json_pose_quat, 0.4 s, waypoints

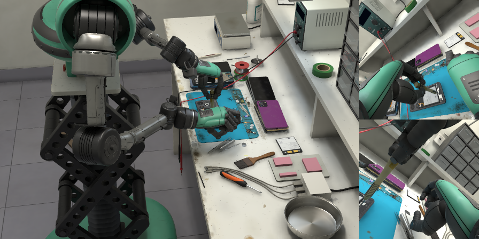R 398 -95 815, 62 1 -79, 79 2 62, 16, tips 17 25 106, 17 68 107, 6 44 74, -10 41 66, -21 39 60. L 348 2 890, 8 8 -99, -97 -23 -10, 4, tips 14 -38 124, 24 -57 125, 6 -58 124, -10 -43 56, -22 -42 51. Base. Camera 75 -1509 1888, 9 81 -58, 99 -12 -1
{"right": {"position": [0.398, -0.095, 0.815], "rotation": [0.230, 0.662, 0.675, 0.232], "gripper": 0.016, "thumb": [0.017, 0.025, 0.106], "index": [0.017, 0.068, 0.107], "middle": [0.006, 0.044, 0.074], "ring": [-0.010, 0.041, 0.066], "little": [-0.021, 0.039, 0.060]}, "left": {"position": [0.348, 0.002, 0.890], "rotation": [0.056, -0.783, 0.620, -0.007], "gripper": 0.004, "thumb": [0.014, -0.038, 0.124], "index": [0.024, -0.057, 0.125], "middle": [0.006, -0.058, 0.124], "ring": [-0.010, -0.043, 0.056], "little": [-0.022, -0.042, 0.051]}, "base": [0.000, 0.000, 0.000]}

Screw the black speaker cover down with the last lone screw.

{"right": {"position": [0.398, -0.094, 0.815], "thumb": [0.017, 0.025, 0.107], "index": [0.017, 0.068, 0.108], "middle": [0.006, 0.044, 0.073]}, "left": {"position": [0.348, 0.005, 0.889], "rotation": [0.054, -0.624, 0.780, -0.019], "gripper": 0.000, "thumb": [0.015, -0.048, 0.121], "index": [0.023, -0.051, 0.123], "middle": [0.007, -0.054, 0.123], "ring": [-0.010, -0.043, 0.055]}}
